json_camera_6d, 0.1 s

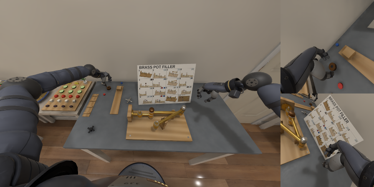R 375 30 557, 0 68 73, -58 -60 55, 22, tips 15 29 124, 23 66 126, 7 65 125, -10 40 66, -22 39 60. L -280 -87 805, 0 68 73, -28 70 -65, 48, tips 15 -15 125, 24 -78 125, 6 -79 125, -10 -40 66, -22 -39 59. Base. Camera 612, 0 -68 -74
{"right": {"position": [0.375, 0.030, 0.557], "rotation": [-0.813, 0.428, -0.394, -0.582, -0.597, 0.552], "gripper": 0.022, "thumb": [0.015, 0.029, 0.124], "index": [0.023, 0.066, 0.126], "middle": [0.007, 0.065, 0.125], "ring": [-0.010, 0.040, 0.066], "little": [-0.022, 0.039, 0.060]}, "left": {"position": [-0.280, -0.087, 0.805], "rotation": [0.960, 0.205, -0.193, -0.281, 0.703, -0.654], "gripper": 0.048, "thumb": [0.015, -0.015, 0.125], "index": [0.024, -0.078, 0.125], "middle": [0.006, -0.079, 0.125], "ring": [-0.010, -0.040, 0.066], "little": [-0.022, -0.039, 0.059]}, "base": [0.000, 0.000, 0.000]}

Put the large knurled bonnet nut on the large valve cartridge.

{"right": {"position": [0.375, 0.030, 0.557], "rotation": [-0.813, 0.428, -0.394, -0.582, -0.597, 0.552], "gripper": 0.022, "thumb": [0.015, 0.028, 0.124], "index": [0.023, 0.066, 0.126], "middle": [0.007, 0.066, 0.125], "ring": [-0.010, 0.040, 0.066], "little": [-0.022, 0.039, 0.060]}, "left": {"position": [-0.290, -0.090, 0.821], "rotation": [0.969, 0.182, -0.168, -0.248, 0.715, -0.654], "gripper": 0.048, "thumb": [0.015, -0.015, 0.125], "index": [0.024, -0.078, 0.125], "middle": [0.006, -0.079, 0.125], "ring": [-0.010, -0.040, 0.066], "little": [-0.022, -0.039, 0.059]}, "base": [0.000, 0.000, 0.000]}
